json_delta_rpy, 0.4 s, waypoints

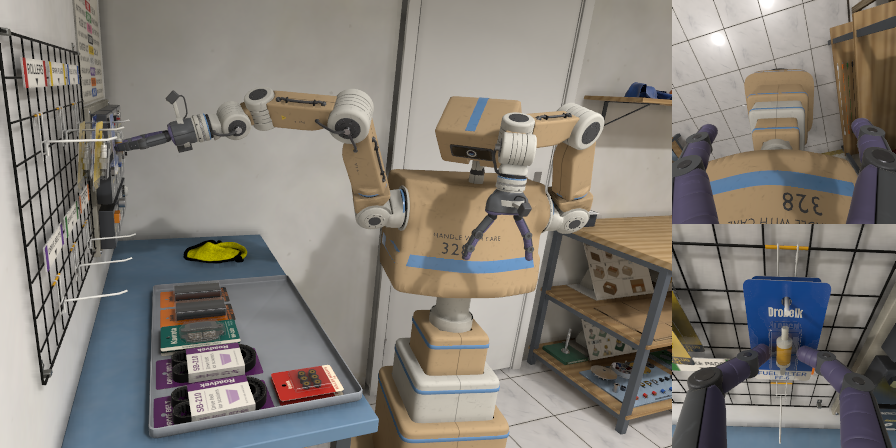R 172 -857 426, 21 -94 -26, -98 -22 -1, 24, tips 0 -21 146, 0 20 146. L 281 -42 238, 0 0 -100, 0 -100 0, 126, tips 0 75 146, 0 -74 147. Base. Camera 1189 -555 566, -95 15 -28, 13 99 7

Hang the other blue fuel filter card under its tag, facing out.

{"right": {"position": {"x": -0.2, "y": 0.5, "z": -0.1}, "grip": 0.51, "thumb": {"thumb_x": 0.0, "thumb_y": -23.9, "thumb_z": 0.1}, "index": {"index_x": 0.0, "index_y": 23.8, "index_z": 0.0}}, "left": {"position": {"x": 0.2, "y": -0.2, "z": -0.1}, "rotation": {"roll": -0.1, "pitch": -0.1, "yaw": 0.0}}, "base": {"forward": 0.2, "left": 0.0, "turn_left": 0.0}}
